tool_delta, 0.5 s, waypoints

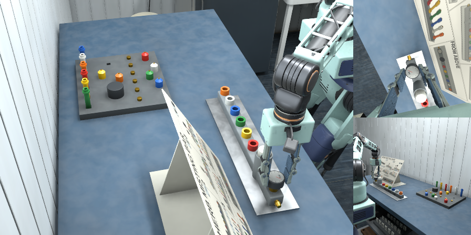R 231 745 714, 0 100 0, -99 -1 -14, 43. Base. Camera 834, 0 62 78, 100 1 0

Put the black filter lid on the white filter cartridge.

R499499500500500500509 B500500500
